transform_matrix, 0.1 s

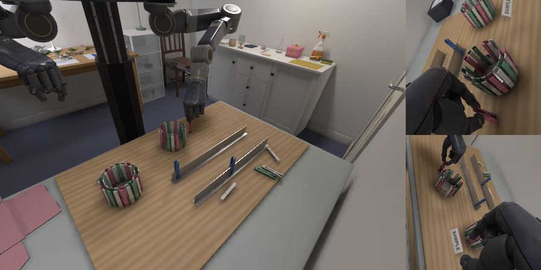R 404 -168 250, 0 0 -100, 36 93 0, 14, tips 15 26 124, 15 68 125, 7 44 74, -10 41 66, -21 39 59. L 384 213 82, 0 0 -100, -81 58 0, 0, tips 15 -35 124, 17 -55 125, 6 -43 72, -10 -40 64, -21 -39 58. Base. Camera 942 -14 473, -70 36 -61, 42 90 4
right matrix: -0.931 0.364 0.000 0.404 0.364 0.931 0.004 -0.168 0.002 0.004 -1.000 0.250; gripper: 0.014; thumb: 0.015 0.026 0.124; index: 0.015 0.068 0.125; middle: 0.007 0.044 0.074; ring: -0.010 0.041 0.066; little: -0.021 0.039 0.059
left matrix: -0.583 -0.812 0.000 0.384 -0.812 0.583 0.004 0.213 -0.003 0.002 -1.000 0.082; gripper: 0.000; thumb: 0.015 -0.035 0.124; index: 0.017 -0.055 0.125; middle: 0.006 -0.043 0.072; ring: -0.010 -0.040 0.064; little: -0.021 -0.039 0.058
base: 0.000 0.000 0.000

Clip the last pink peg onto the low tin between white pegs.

right matrix: -0.931 0.365 0.000 0.404 0.365 0.931 0.005 -0.168 0.002 0.005 -1.000 0.250; gripper: 0.015; thumb: 0.015 0.027 0.124; index: 0.014 0.068 0.125; middle: 0.006 0.044 0.074; ring: -0.010 0.041 0.065
left matrix: -0.590 -0.807 -0.001 0.384 -0.807 0.590 0.003 0.212 -0.002 0.003 -1.000 0.097; thumb: 0.017 -0.053 0.118; index: 0.019 -0.040 0.119; middle: 0.006 -0.043 0.069; ring: -0.010 -0.040 0.061; little: -0.020 -0.040 0.055
